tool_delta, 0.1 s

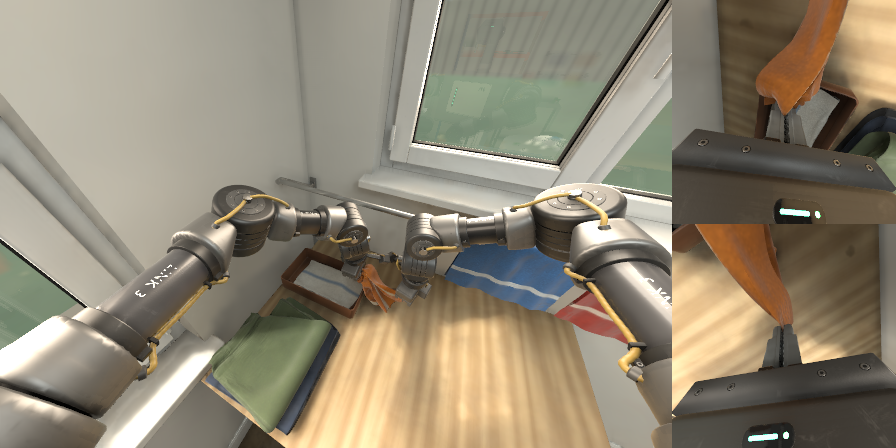R 227 614 396, 14 98 15, 65 -20 73, 2. L 77 603 490, 16 94 31, -43 35 -83, 3. Base. Head 3 39. Camera 743, 0 63 78, 100 0 0

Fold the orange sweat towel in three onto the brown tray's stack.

R486495477497501496498 L505506478499501501497 B500500500
